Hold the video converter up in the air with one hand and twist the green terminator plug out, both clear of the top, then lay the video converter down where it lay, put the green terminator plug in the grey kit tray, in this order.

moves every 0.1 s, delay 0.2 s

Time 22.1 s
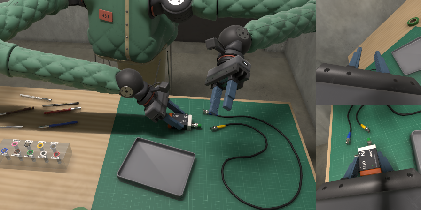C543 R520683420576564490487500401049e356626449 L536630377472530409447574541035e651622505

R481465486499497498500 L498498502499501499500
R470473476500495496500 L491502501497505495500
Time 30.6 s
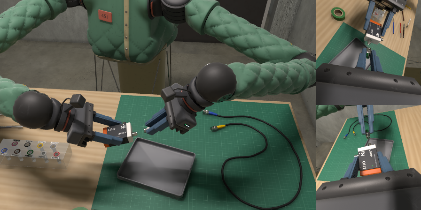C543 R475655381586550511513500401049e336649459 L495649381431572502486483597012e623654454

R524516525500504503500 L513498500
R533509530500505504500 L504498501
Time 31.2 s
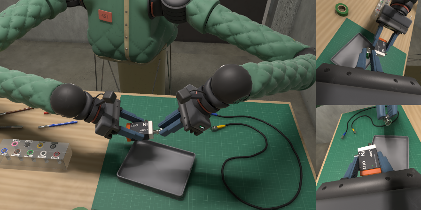C543 R491665396583556503503501400049e336647458 L502650380431572503486483597012e627652459

R537505533500506503500e522471488
R536506532500506503500
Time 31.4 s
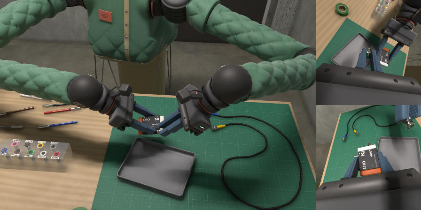C543 R499666402581558499498501400049e339641456 L502650380431572503486483597012e628652459

R534510531500505504500
R530516528500505504500
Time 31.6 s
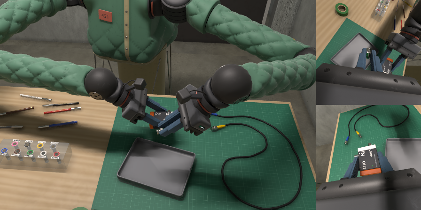C543 R508668409580560496494501400049e343633454 L502650380431572503486483597012e627652459

R520519520
R512519513500502501500 L499498501
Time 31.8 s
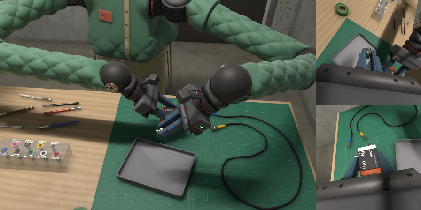C543 R515671415578563493490501401049e349625452 L502650380431572503486483597012e627652459

R505516507e510504496
R502512504e506505497 Le498500497
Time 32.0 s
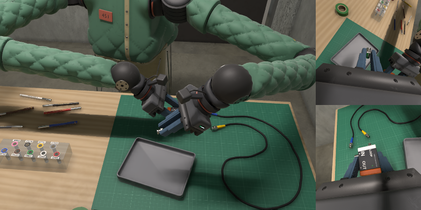C543 R519676419577564491488501401049e354621450 L502650380431572503486483597012e627652459

R500510502e505512497
R500509502
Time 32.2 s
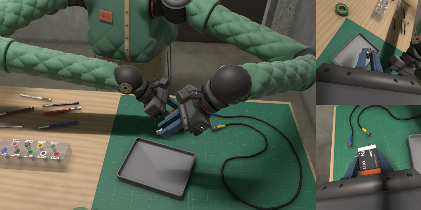C543 R520679420576564490487501401049e356621449 L502650380431572503486483597012e627652459

R499506502
hold
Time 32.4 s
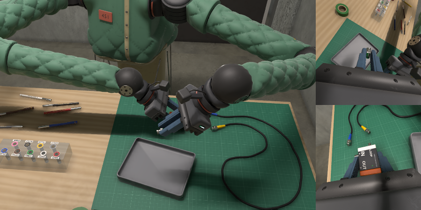C543 R520682420576564491487501401049e356622449 L502649380431572502486483597012e628651459

hold
hold
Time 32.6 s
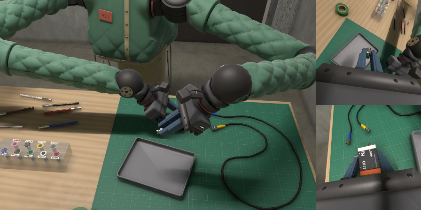C543 R520683420576564490487500401049e357623449 L502650380431572502486483597012e628651459

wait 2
L499498501
hold
L499498501
hold
L499498501
R499498501
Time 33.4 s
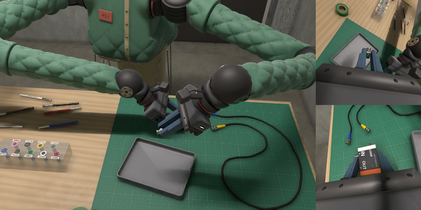C543 R520683420576564490487500401049e357623449 L502650380431572503486483597012e628651459

hold
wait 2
R500499502500500500520 L501510501497498501500
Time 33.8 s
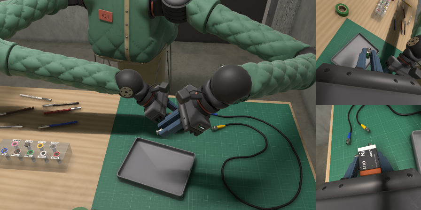C543 R520683420576564490487501401049e356623449 L502650380431572503486483597012e627651459

R499497502 L504523499495495502500
R497491502 L507536499493493504500
R494484502 L508543499491492505500
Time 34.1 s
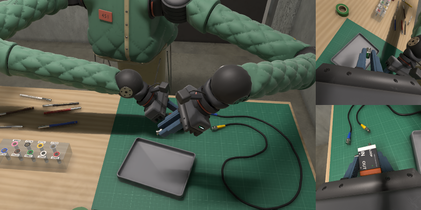C543 R520683420576564490487501401049e357623449 L502651380430572501485484598012e628651460

R489475503 L508546498490491505500
R485469504 L507543498490492505500
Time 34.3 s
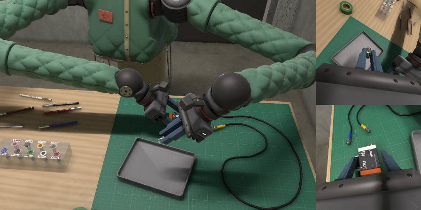C543 R520681420576564490487501401069e356622449 L504659379428570494480488597012e632651466

R480464503e483486509 L505532499493494503500
R476463503e480487511 L503522500496496502500
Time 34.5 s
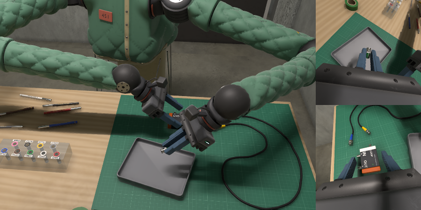C543 R517677420576564490487501401069e353620450 L506670378427566484474495596012e637650473

R474462505e478491512 L501515501
R475465505e480496511 L500511501
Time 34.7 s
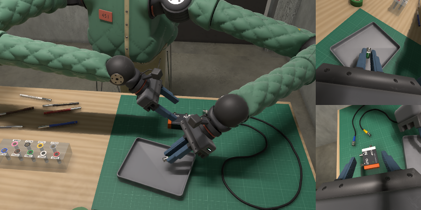C543 R513669421576564490487501401069e349616453 L507678378426563477470499595012e639650477

R479470504
R485478503 L500501501
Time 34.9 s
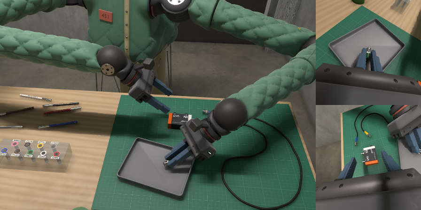C543 R508661422576564490487501401069e344613456 L507681378425562475468500595012e640650478

R493488502 L500499501
hold
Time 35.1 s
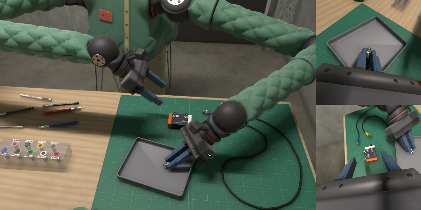C543 R503655422576564490487501401069e339611459 L507683378425562475468500595012e640650478

hold
hold
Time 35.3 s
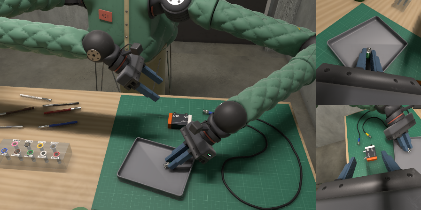C543 R501652423576564490487501401069e337610460 L507683378425562475468500595012e640650478

R499498501 L499498501500500500523
hold
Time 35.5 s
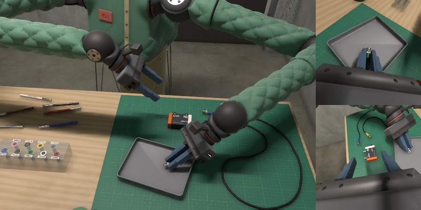C543 R501652423576564491487501401069e337610460 L507683378425562475468500595012e640650478

hold
hold
hold
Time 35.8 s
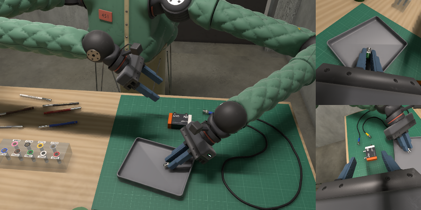C543 R501652423576564491487501401069e337610460 L507683378425561475468500595012e640650478

hold
L500497501
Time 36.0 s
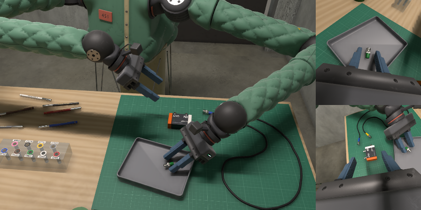C543 R501652422576564491487501401069e337610460 L507683378425562475468500595035e640650478

L503491502
L506483503
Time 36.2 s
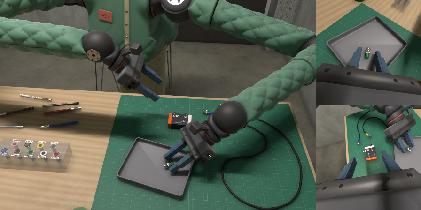C543 R501652423576564491487501401069e337610460 L507683378425562475468500595035e640650478

L509474505
L513468506
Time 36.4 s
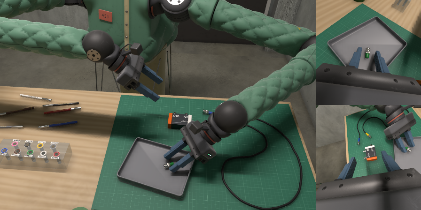C543 R501652422576564491487501401069e337610460 L508682378425562475468500595035e640649479

L519465507
L523462509
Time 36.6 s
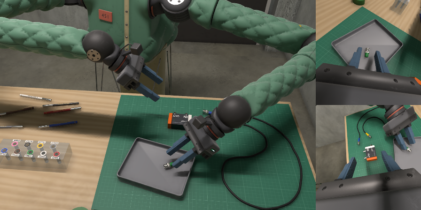C543 R501652423576564491487501401069e337610460 L510677379425561475468500595035e641647480

L524462510
L524464509
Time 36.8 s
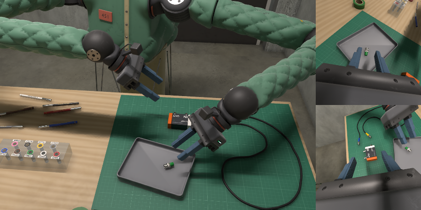C543 R501652423576564491487501401069e337610460 L514670380425562475468500595035e643643484

L519471507
L513479506
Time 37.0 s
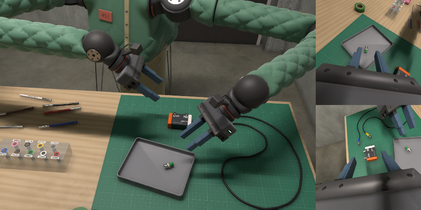C543 R501652423576564491487501401069e337610460 L520662382425562475468500595035e646638489

R499499501 L506488504
L502495502
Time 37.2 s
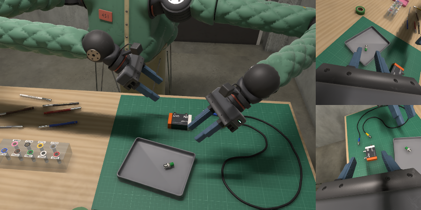C543 R501652423576564491487501401069e337610460 L524655383425562475468500595035e647634492

hold
hold
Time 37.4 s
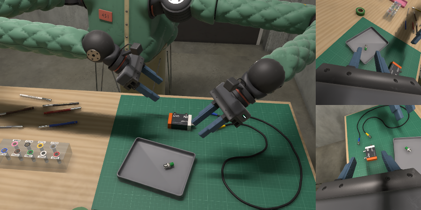C543 R501652423576564491487501401069e337610460 L526653384425562475468500595035e648632494

hold
hold
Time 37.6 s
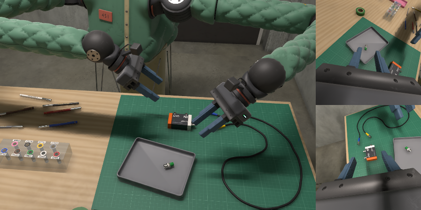C543 R501652422576564491487501401069e337610460 L526653384425562475468500595035e648632494

hold
hold
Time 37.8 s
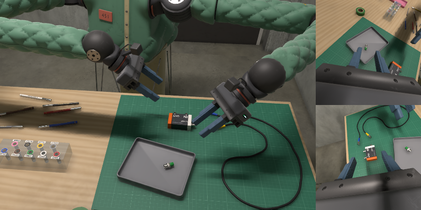C543 R501652423576564491487501401069e337610460 L526653384425562475468500595035e648632494

L499498501
hold
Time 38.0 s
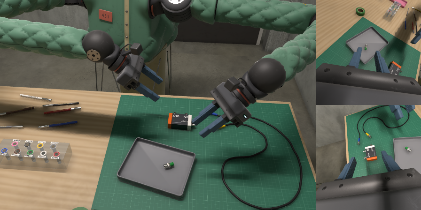C543 R501652423576564491487501401069e337610460 L526653384425562475468500595035e648632494

hold
hold
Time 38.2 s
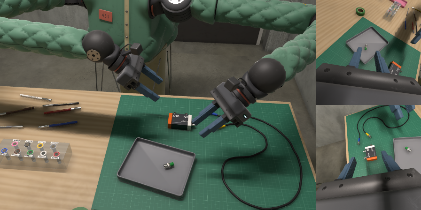C543 R501652423576564491487501401069e337610460 L526653384425562475468500595035e648632494

done
